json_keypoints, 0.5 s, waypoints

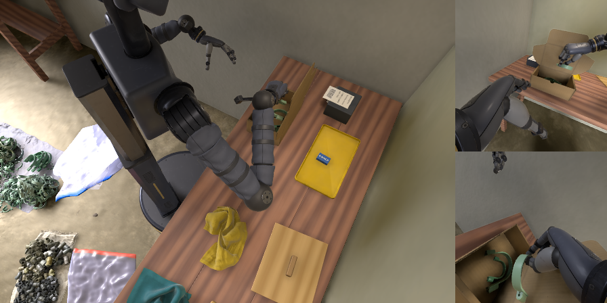R 467 -151 960, 36 -7 -93, 67 71 21, 0, tips 15 38 124, 16 52 126, 7 43 68, -10 41 60, -21 40 54. L 383 142 949, -20 -72 -66, -91 39 -14, 96, tips 15 12 123, 21 -106 124, 4 -106 125, -13 -107 122, -28 -105 102. Base. Camera -61 -675 1915, 22 40 -89, 85 -53 -3
{"right": {"points": [423.2, -142.7, 1071.6, 460.1, -158.1, 958.1, 473.6, -143.9, 962.3], "thumb": [14.5, 37.6, 124.1], "index": [16.5, 52.0, 125.7], "middle": [6.6, 43.5, 68.1], "ring": [-10.2, 40.7, 60.3], "little": [-21.5, 40.2, 54.4]}, "left": {"points": [407.5, 228.6, 1027.7, 330.1, 164.3, 940.3, 435.8, 119.3, 956.8], "thumb": [15.2, 12.0, 123.1], "index": [21.1, -105.9, 124.2], "middle": [4.0, -106.3, 125.3], "ring": [-12.5, -106.9, 121.5], "little": [-28.2, -104.5, 102.1]}, "base": [0.0, 0.0, 0.000]}

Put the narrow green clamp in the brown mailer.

{"right": {"points": [422.3, -142.0, 988.4, 456.3, -160.2, 874.3, 469.8, -145.8, 877.8], "thumb": [14.8, 42.0, 122.8], "index": [17.3, 47.4, 124.0], "middle": [6.6, 43.5, 68.2], "ring": [-10.4, 41.0, 60.3], "little": [-20.9, 40.0, 54.5]}, "left": {"points": [407.6, 228.6, 1027.6, 330.3, 164.4, 940.2, 435.9, 119.4, 956.7]}}
